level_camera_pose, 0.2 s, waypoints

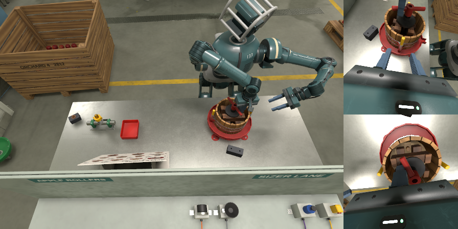R 356 898 606, 0 100 1, -99 0 -11, 0. L 530 889 631, -79 62 -1, -1 0 100, 50. Base. Camera 1116, -4 84 55, 100 5 0
R589725401500600501401500489000 L633722408421562499499500600050 B500500500

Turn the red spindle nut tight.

R580725398500600500401500489000 L632722408421562499499500600050 B500500501
